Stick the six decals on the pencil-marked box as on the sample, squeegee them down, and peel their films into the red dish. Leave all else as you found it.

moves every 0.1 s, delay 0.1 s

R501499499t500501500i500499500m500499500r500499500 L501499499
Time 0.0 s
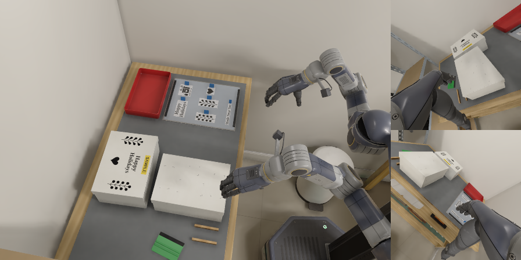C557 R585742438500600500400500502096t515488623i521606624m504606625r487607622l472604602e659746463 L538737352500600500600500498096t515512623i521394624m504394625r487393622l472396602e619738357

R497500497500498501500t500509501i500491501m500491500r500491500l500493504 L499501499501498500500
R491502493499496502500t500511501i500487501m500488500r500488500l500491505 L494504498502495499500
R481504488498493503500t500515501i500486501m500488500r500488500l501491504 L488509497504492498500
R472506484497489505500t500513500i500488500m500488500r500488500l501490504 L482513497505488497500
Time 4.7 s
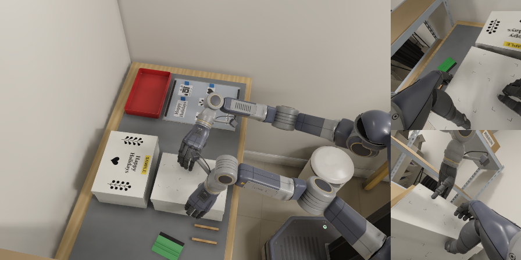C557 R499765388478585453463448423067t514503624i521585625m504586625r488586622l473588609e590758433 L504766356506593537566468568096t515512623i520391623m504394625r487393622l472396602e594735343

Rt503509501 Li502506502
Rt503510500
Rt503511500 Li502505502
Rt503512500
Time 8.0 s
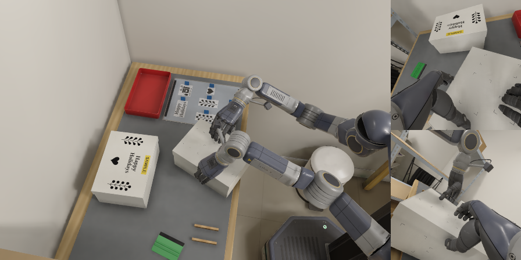C557 R529770418469585458449448432061t516509624i521585625m504586625r488586622l473588609e622774446 L517770387521593531589469533096t515512623i521396625m504394625r487393622l472396602e600735348

R505500503t499512500 L500501497
R507495507 L496498492i503505501
R508487509t500507500 L495492490
R507482508t500501500 L499483490i501500500e498490498
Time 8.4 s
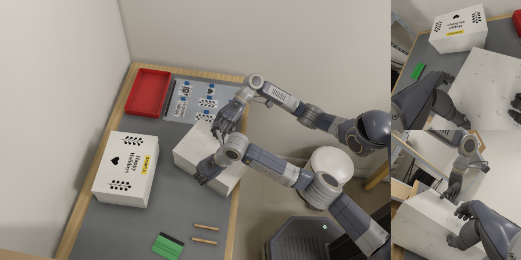C557 R531768421468585458449447432051t515519624i521585625m504586625r488586622l473588609e623774447 L515769384522592531589468532096t515512623i524401626m504394625r487393622l472396602e599734347

R505482504t500492500 L510475492i498494499e506489505
R504486501t500489500 L521474495i497494498e517493511
L529480497
L529488498
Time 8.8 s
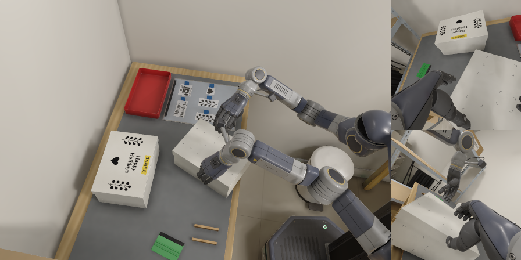C557 R532762423468585458449447432059t515512624i521585625m504586625r488586622l473588609e623772449 L521760382522592531589468531096t515512623i522397625m504394625r487393622l472396602e603731350

L523494498
R500499499 L514498498
hold
L502499499
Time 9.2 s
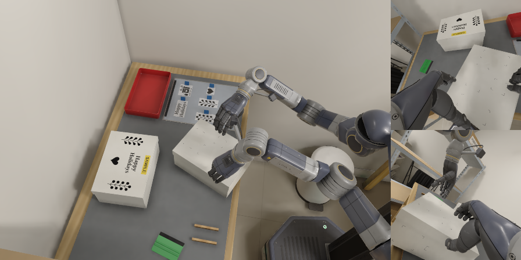C557 R532762423468585458449447432061t515509624i521585625m504586625r488586622l473588609e623771449 L529758382522592531589468531096t515512623i521399626m504394625r487393622l472396602e612733354

hold
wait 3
R501496498 L501497499
R501490498e500489501 L501491499e499491500
R501484499e500482501 L501484498e499484500
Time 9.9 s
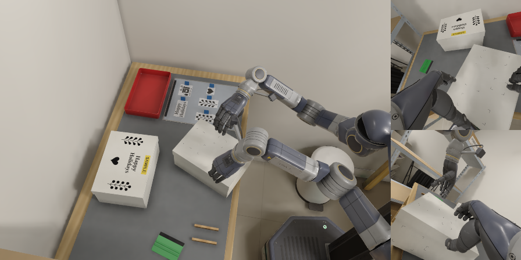C557 R532762423468585458449447432061t515509624i521585625m504586625r488586622l473588609e623771449 L529758382523592531589468531096t515512623i521399626m504394625r487393622l472396602e611733354

R502479499e499479501 L502478498e499479500
R502475499e497478501 L502475499e498478499
R501474499e497477501 L501474499e497477499
R501478499e498478500 L500478499e498479499
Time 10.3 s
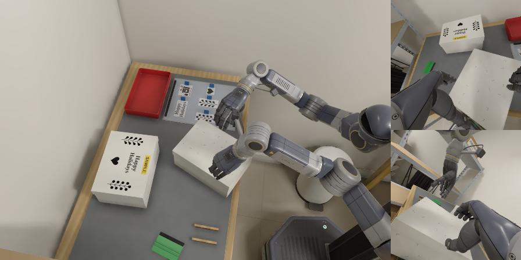C557 R532751423468585458449447432061t515509624i521585625m504586625r488586622l473588609e622760449 L529747382522592531589468531096t515512623i521399626m504394625r487393622l472396602e611722354

R501480499e499479500 L501480499e499480499
R501479499e499479500 L501480499e499480500
R501479499e499479500 L502479499e499480500
R501479498e499479500 L502479499e499479500
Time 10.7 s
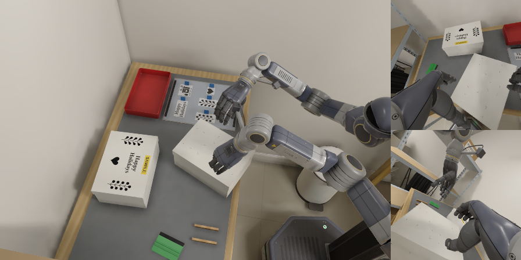C557 R532742423468585458449447432061t515509624i521585625m504586625r488586622l473588609e623751449 L529738382523592531589468531096t515512623i521399626m504394625r487393622l472396602e611713354

R501479498e499479500 L501479498e499480500
R502480499e499480500 L501480498e499480499
R502480499e499480500 L501480498e499480499
R501479499e498480500 L501479499e499480499
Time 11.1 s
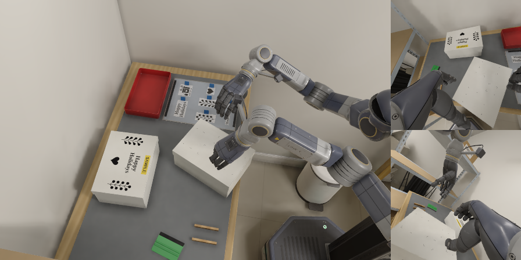C557 R532734423468585458449447432061t515509624i521585625m504586625r488586622l473588609e623742449 L529729382523592531589468531096t515512623i521399626m504394625r487393622l472396602e611704354

R501480499e498480500 L501481499e499481499
R501482498e499481499 L501482499e499482500
R501485498e500482498 L502485499e500484500
R501490499e500487499 L502490499e500489500
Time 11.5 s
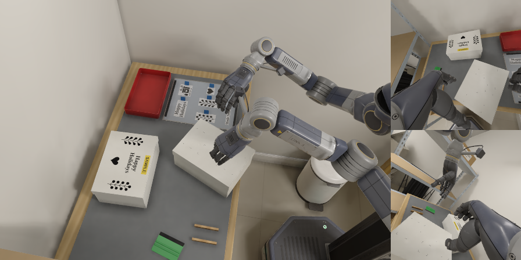C557 R532726423468585458449447432061t515509624i521585625m504586625r488586622l473588609e623736449 L529722382523592531589468531096t515512623i521399626m504394625r487393622l472396602e611698354

hold
hold
hold
hold
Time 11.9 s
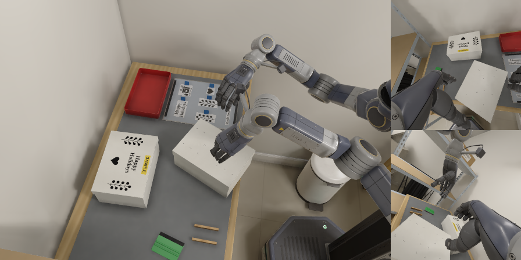C557 R532724423468585458449447432061t515509624i521585625m504586625r488586622l473588609e623733449 L529720382523592531589468531096t515512623i521399626m504394625r487393622l472396602e612695354

hold
B501500502
B505498510
B512495522
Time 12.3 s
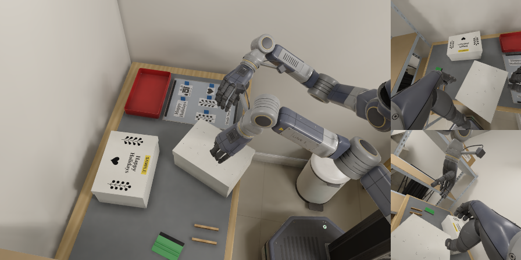C557 R531724422469585457450447431061t515509624i521585625m504586625r488586622l473588609e621733449 L529720381522592531589468532096t515512623i521399626m504394625r487393622l472396602e611695354

B520492536
B526490548
B532488558
R500500498 B536486565
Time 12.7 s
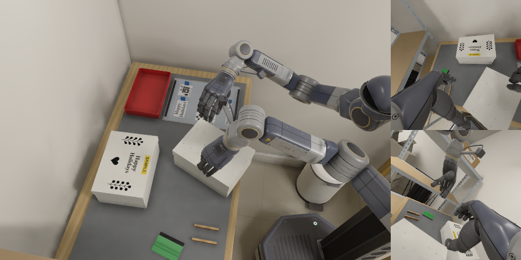C557 R509724407475585453460447425061t515509624i521585625m504586625r488586622l473588609e595733446 L513720366518592534584468544096t515512623i521399626m504394625r487393622l472396602e598695350

B539486570
B540486573
B541486574
B540486573
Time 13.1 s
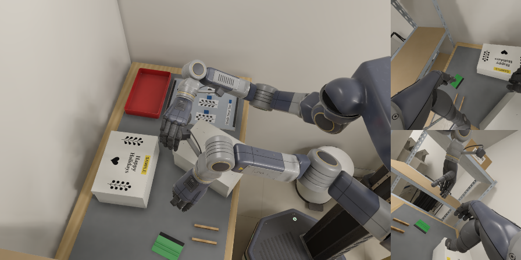C557 R483724381485585449475447419061t515509624i521585625m504586625r488586622l473588609e565733438 L494720342511592537573468560096t515512623i521399626m504394625r487393622l472396602e584695344

B537487568
B533488561
B528489552
B522491541
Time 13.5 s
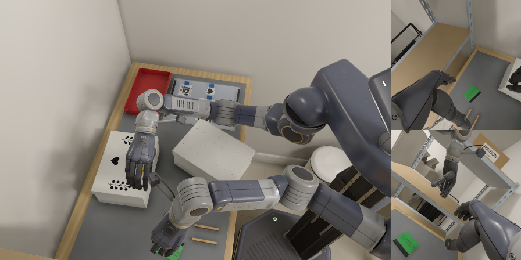C557 R462724349495585447492447415061t515509624i521585625m504586625r488586622l473588609e530733421 L481720313503592538560467573096t515512623i521399626m504394625r487393622l472396602e568695333

B516494529
B509496516
hold
L503499500
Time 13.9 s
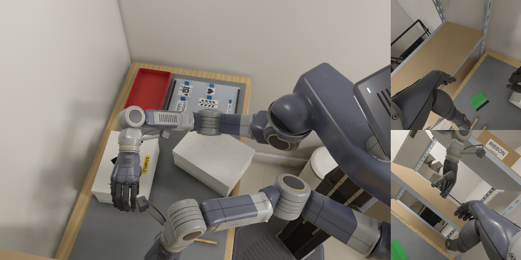C557 R456724336499585447499447415061t515509624i521585625m504586625r488586622l473588609e515733411 L477720301500592538554467577096t515512623i521399626m504394625r487393622l472396602e561695328

hold
hold
hold
hold
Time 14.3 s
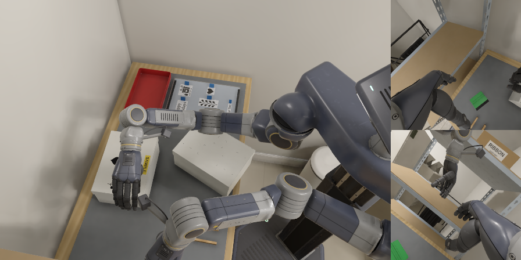C557 R457724337499585447499447415061t515509624i521585625m504586625r488586622l473588609e515733411 L478720302500592538554468577096t515512623i521399626m504394625r487393622l472396602e561695327

Rt500498500i499503500m500496499r500499500
Rt500492501i498509501m500482491r500487497l501494501
Rt500485501i496515500m501462471r501464481l503472497
Rt500482499i495516498m502466459r502456457l507453477
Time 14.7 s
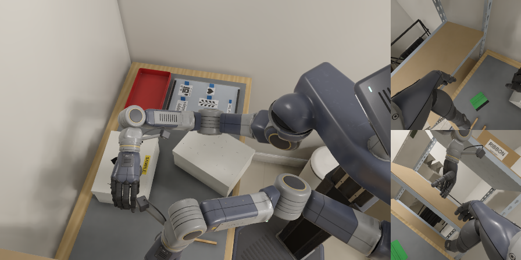C557 R456724337499585447499447415064t515504625i520592626m504574620r488578620l473584610e515733411 L478720302500592538554468577096t515512623i521399626m504394625r487393622l472396602e561695327

R502499500t500487498i496511498m502478461r502470451l506459456
Rm501493477r502489464l503481458
Rl500498472
Rm500499496r500500495l500501492
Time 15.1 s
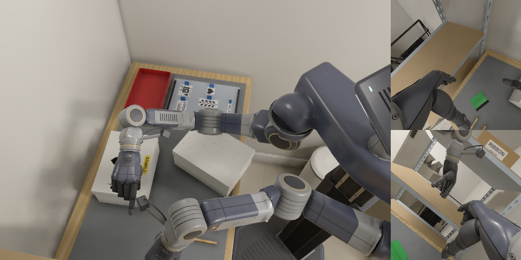C557 R456724337499585447498447415071t515488623i515604624m506543576r490540568l479539564e515733411 L478720302500592538554468577096t515512623i521399626m504394625r487393622l472396602e561695327

R502500499t500503501i500497501m500500498l500500495
R504506497502501500500t500511501i500489501
R506515494504503499500i500488501
R509527491507505498500t500512500i500489498
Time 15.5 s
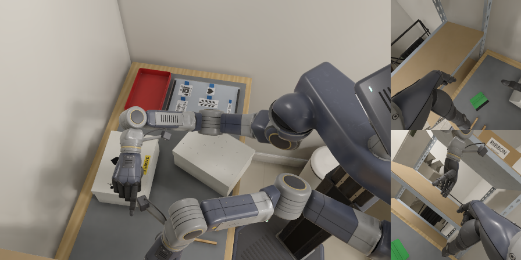C557 R457727336499586450496450414056t515497625i515594626m506543574r490540566l478539560e516735411 L478720302500592538554468577096t515512623i521399626m504394625r487393622l472396602e561695327

R512538487510507498500t500509496i500490490
R514544485512508498500t500511490i500487482e515515499
R515545484512508497500t501512483i501490485e514514499
R515546484512508497500t501509486i500497493e513514496
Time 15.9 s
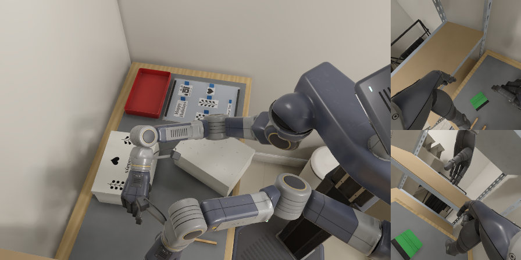C557 R462744331497593463486463408037t515509619i515580612m506543574r490540566l478539560e521740410 L478720302500592538554468577096t515512623i521399626m504394625r487393622l472396602e561695327

R514547484512508498500t500504492i500499498e512514493
R513547484512509498500t499501500i500499499e510513492 L502499500
R514547484512509497500t500504501i501494498m500500498r500500498l501501498e508512490
R514547484512508497500t500501499i500499500m500500499r501500500l501500500e506510489
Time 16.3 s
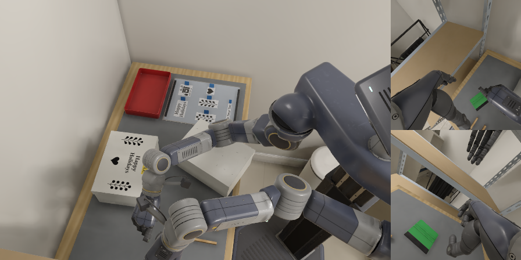C557 R467765325498598481473481406030t515515609i516577608m506543574r490540566l478539560e527746408 L478720302500592538554468577096t515512623i521399626m504394625r487393622l472396602e561695327

R514546484512508498500i500501500m500500501r500500501
R513545485512508498500m500500501r500500501l500500501
R512542486511507498500
R510532489509506499500
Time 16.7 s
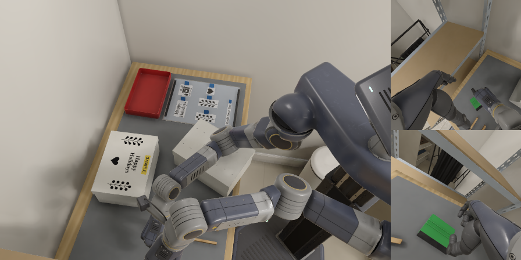C557 R473788318502600500460501408029t516516607i516577608m506543574r490540566l479539560e529751400 L478720302500592538554468577096t515512623i521399626m504394625r487393622l472396602e561695327

R507521493506504499500
R504510497
hold
hold
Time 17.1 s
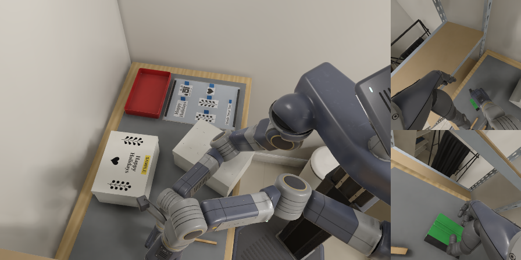C557 R475794316503600506457507410029t516516607i516577608m506543574r490540566l479539560e529752398 L478720302500592538554468577096t515512623i521399626m504394625r487393622l472396602e561695327

hold
R502504499
R503510499
R503512500
R502511501
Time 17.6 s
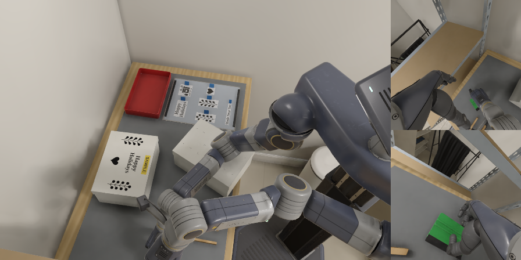C557 R475797316503600506457506410029t516516607i516577608m506543574r490540566l479539560e530753398 L478720302500592538554468577096t515512623i521399626m504394625r487393622l472396602e561695327

R502509501e501500501
R502507500
R501504500
hold
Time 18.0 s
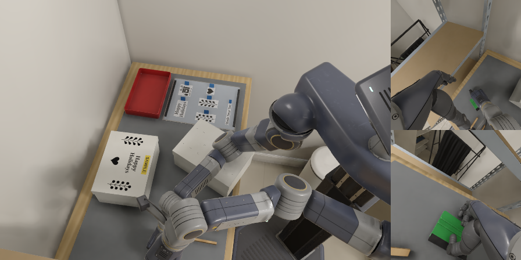C557 R475800316503600505457506410029t516517607i516577608m506543574r490540566l479539560e531753398 L478720302500592538554468577096t515512623i521399626m504394625r487393622l472396602e561695327

Rt501506500i500495500
hold
Ri501495500
Rt501504500i501495500
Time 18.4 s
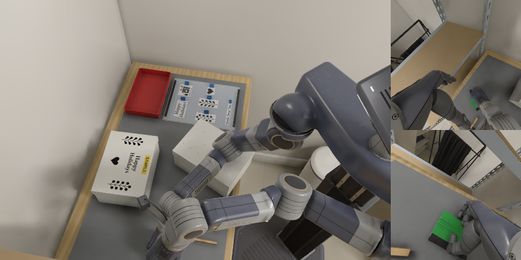C557 R475800316503600506457507410024t516520606i516573607m506543574r490540566l479539560e531753398 L478720302500592538554468577096t515512623i521399626m504394625r487393622l472396602e561695327

Ri501495500
Rt501500500i500495500
Rt500499501i500499500
Rt500502500i500497499m500500498r500500498l500500499
Rm500500497r500500497l500500497
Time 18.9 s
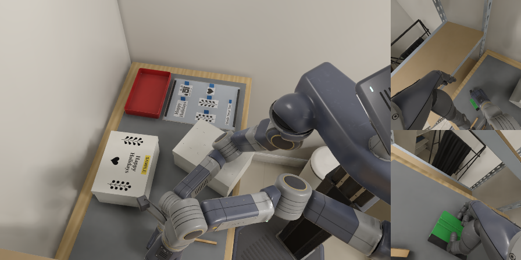C557 R475801316503600506457506410021t516521606i517570607m506544574r490540566l479539559e531753398 L478720302500592538554468577096t515512623i521399626m504394625r487393622l472396602e561695327

Rt501504500i501496499m500500497
Ri501495499m500500497r500500497
Ri501494498m500500497r500500497l501501498
R502501500t500505499i501493498m500500497l501501498
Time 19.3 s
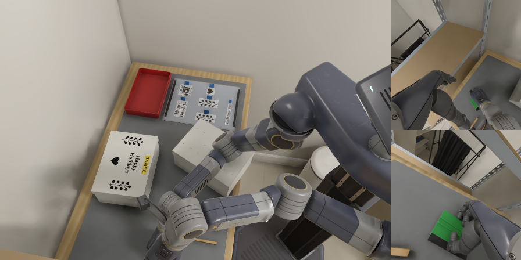C557 R475801316503600505457506410020t517522606i517570607m506544570r490540562l479539556e531753398 L478720302500592538554468577096t515512623i521399626m504394625r487393622l472396602e561695327

R502498499m500500497r500501497l501501498
R502494499t500506499i501492498m500500497l500500498
R502489500
R502486501t500508498i501490497m500500497r500501498l500500498
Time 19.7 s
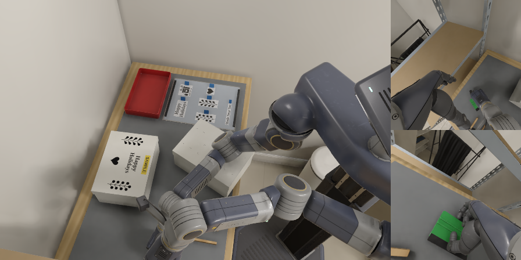C557 R475799316503600506457507410020t517522607i517570608m506544566r490541559l479540554e531753398 L478720302500592538554468577096t515512623i521399626m504394625r487393622l472396602e561695327

R502484500
R501488500
R501494499m500501498r499501498l500501499
hold
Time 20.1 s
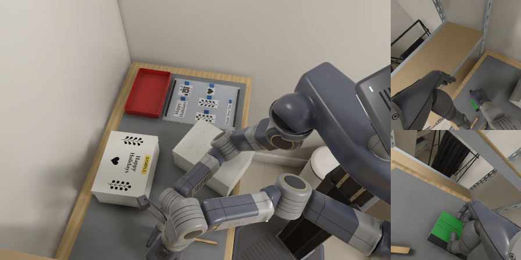C557 R475794316503600506457506410020t516522607i517570608m506544564r490542558l479540552e530752398 L478720302500592538554468577096t515512623i521399626m504394625r487393622l472396602e561695327

hold
hold
R503499501500497500500
R505499502500494500500
R506498504499489500500
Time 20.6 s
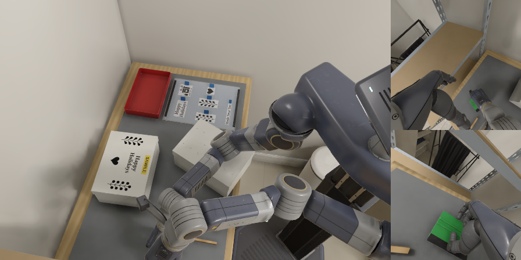C557 R476794316503600505458506409020t516522607i517570608m506545563r490542556l478541552e530752398 L478720302500592538554468577096t515512623i521399626m504394625r487393622l472396602e561695327

R508498505498485500500
R509498505499483500500
R510498505499483500500e493493507
R510498505498482499500
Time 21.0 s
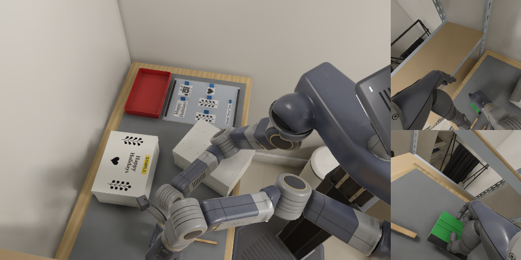C557 R479793318502600504481505402020t516522607i517570608m506545563r490542556l478541552e529750402 L478720302500592538554468577096t515512623i521399626m504394625r487393622l472396602e561695327

R510498505498482499500
R510498506499482500500
R511498506499482500500
R510498505498482499500
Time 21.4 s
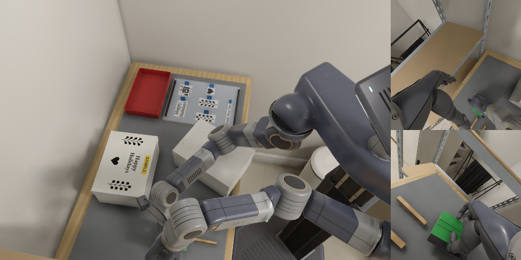C557 R482793320502600502505502400020t516522607i517570608m506545563r490542556l478541552e527749403 L478720302500592538554468577096t515512623i521399626m504394625r487393622l472396602e561695327

R510498505498483499500
R510498505499483499500
R510498505499482499500
R510498505499482500500
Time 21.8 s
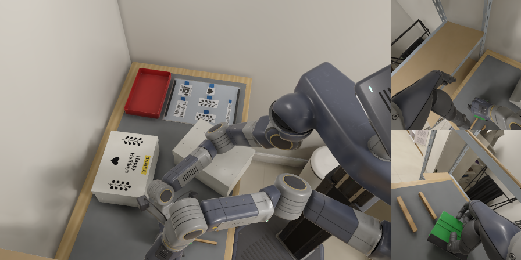C557 R487792323503600500535499406020t516522607i517570608m506545563r490542556l478541552e524746403 L478720302500592538554468577096t515512623i521399626m504394625r487393622l472396602e561695327

R510498506499482500500e490492499
R510498506498482499500e489491499
R510498505498482499500
R510498505499482499500
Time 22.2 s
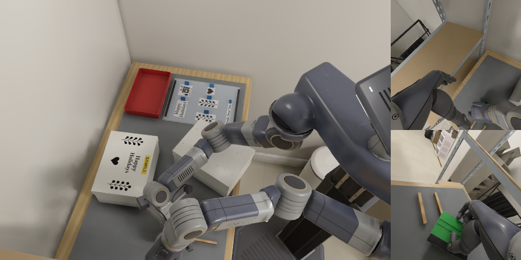C557 R490792325503600498556497417020t516522607i517570608m506545563r490542556l478541552e521744403 L478720302500592538554468577096t515512623i521399626m504394625r487393622l472396602e561695327

R510498505499482500500
R510498505499482500500
R510498506499483499500
R510499506499482499500
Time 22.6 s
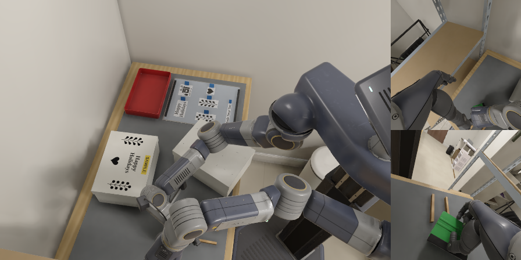C557 R494791328504600497579495439020t516522607i517570608m506545563r490542556l478541552e517741401 L478720302500592538554468577096t515512623i521399626m504394625r487393622l472396602e561695327

R510499505499482499500
R510499505499482499500
R510499505500483499500e490492493
R509499504500483499500e490492493
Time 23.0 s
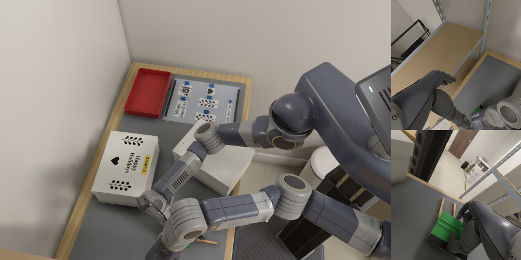C557 R498791330507600497591493460020t516522607i517570608m506545563r490542556l478541552e514740399 L478720302500592538554468577096t515512623i521399626m504394625r487393622l472396602e561695327

R508500504500485498500e492494493
R507503503500489499500
R505506502500494500500
R503505501
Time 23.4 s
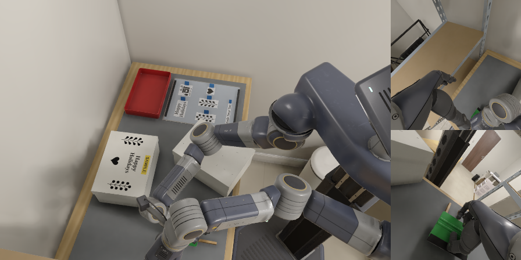C557 R501792332509600498598491481020t516522607i517570608m506545563r490542556l478541552e511738396 L478720302500592538554468577096t515512623i521399626m504394625r487393622l472396602e561695327

hold
R501500500500500500500
Rt500508496i502491497r500501499l500501499
hold
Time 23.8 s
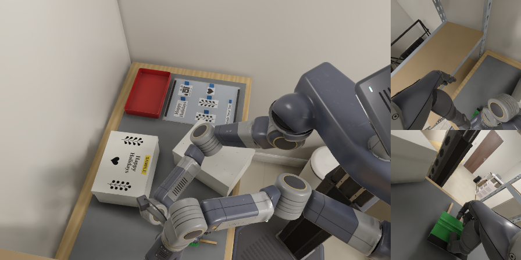C557 R501793332509600498598491483020t516522607i517570608m506545563r490542556l478541552e512738396 L478720302500592538554468577096t515512623i521399626m504394625r487393622l472396602e561695327

hold
R502502500
R503504500
R503505500
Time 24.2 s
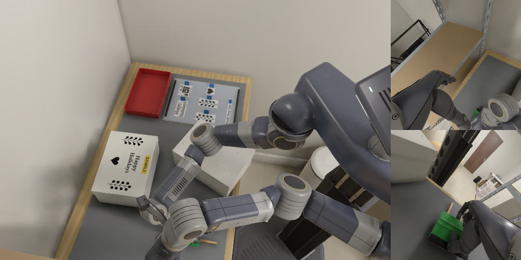C557 R502794332509600498598491482020t517522607i518570609m506545563r490543556l478542551e512738396 L478720302500592538554468577096t515512623i521399626m504394625r487393622l472396602e561695327

R502505500t500506498i501493497
Rt500502499i500497499
Rt500499500i500501500
Rt500497500i500502500
